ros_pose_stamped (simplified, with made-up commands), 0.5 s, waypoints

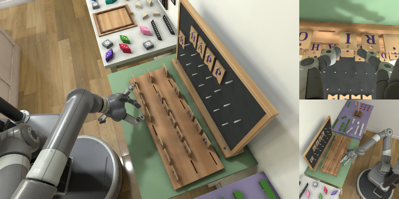R 519 154 108, 61 24 -75, -36 93 0, 38, tips 0 -32 176, 30 122 159, 0 30 178, -30 123 159. Base. Camera 630 -249 851, -7 53 -85, 100 0 -8
pose: {position: {x: 0.5193, y: 0.1535, z: 0.1079}, orientation: {x: -0.172, y: 0.920, z: 0.065, w: 0.346}}
gripper: {position: 0.0382}
thumb: {thumb_x: 0.0000, thumb_y: -0.0318, thumb_z: 0.1758}
index: {index_x: 0.0303, index_y: 0.1224, index_z: 0.1591}
middle: {middle_x: 0.0000, middle_y: 0.0297, middle_z: 0.1778}
ring: {ring_x: -0.0303, ring_y: 0.1227, ring_z: 0.1588}
base: {forward: 0.0000, left: 0.0000, turn_left: 0.000}

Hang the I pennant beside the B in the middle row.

pose: {position: {x: 0.5335, y: 0.1593, z: 0.0878}, orientation: {x: -0.172, y: 0.920, z: 0.065, w: 0.345}}
gripper: {position: 0.0371}
thumb: {thumb_x: 0.0000, thumb_y: -0.0300, thumb_z: 0.1758}
index: {index_x: 0.0303, index_y: 0.1253, index_z: 0.1562}
middle: {middle_x: 0.0000, middle_y: 0.0277, middle_z: 0.1778}
ring: {ring_x: -0.0303, ring_y: 0.1255, ring_z: 0.1560}
base: {forward: -0.0001, left: 0.0000, turn_left: 0.000}
